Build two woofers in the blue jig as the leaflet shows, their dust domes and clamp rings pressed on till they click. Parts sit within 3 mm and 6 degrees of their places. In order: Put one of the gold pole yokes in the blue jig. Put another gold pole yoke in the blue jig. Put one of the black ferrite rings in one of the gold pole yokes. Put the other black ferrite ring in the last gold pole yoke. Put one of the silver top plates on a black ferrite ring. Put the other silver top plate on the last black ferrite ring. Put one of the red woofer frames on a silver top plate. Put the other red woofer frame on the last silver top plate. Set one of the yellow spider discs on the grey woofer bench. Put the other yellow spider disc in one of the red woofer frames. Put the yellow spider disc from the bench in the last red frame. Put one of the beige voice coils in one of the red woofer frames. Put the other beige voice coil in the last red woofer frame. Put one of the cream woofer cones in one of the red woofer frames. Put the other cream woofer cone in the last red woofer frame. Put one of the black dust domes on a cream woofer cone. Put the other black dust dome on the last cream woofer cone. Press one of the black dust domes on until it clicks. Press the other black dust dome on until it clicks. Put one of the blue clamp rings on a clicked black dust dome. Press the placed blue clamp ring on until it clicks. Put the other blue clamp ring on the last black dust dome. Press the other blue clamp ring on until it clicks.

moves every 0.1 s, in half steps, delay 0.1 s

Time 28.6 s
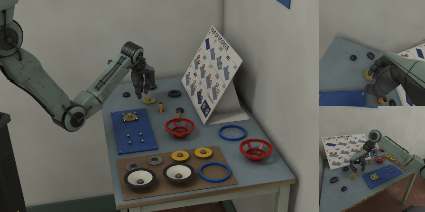C528 R473728719499600499537501593029t519532649i531580650m508580650r487549580e413703634

R524502554502532497500
R516516537501522498500
R508530520501510498500
R504528508
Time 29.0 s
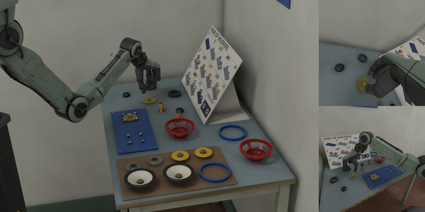C528 R478731729499600500555501584029t519532649i531580650m508580650r487549580e413700639

R502518501
R500508500
hold
hold
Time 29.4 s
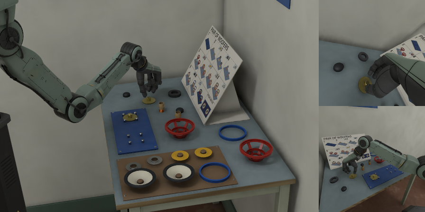C528 R478734730500600500555500584029t519532649i531580650m508580650r487549580e413701639

hold
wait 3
R501518498
R502534497
R502534497
